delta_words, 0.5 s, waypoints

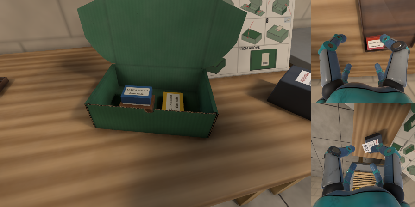R 368 -40 222, 0 100 1, 37 -1 93, 56, tips 0 -34 123, 34 0 123, 0 35 123, -34 0 123. L -478 141 360, 0 100 0, -59 0 -81, 99, tips 0 56 123, 56 0 123, 0 -56 123, -56 0 124. Base. Head 7 42. Camera 1049, 0 67 74, 100 0 0

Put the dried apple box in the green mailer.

R right 0 open 1t500499500i500500500m500500500r499500500 L left 61 down 13 away 9 ccw 8 open 1t500500500i500500500m500499500r500500500 B500500500
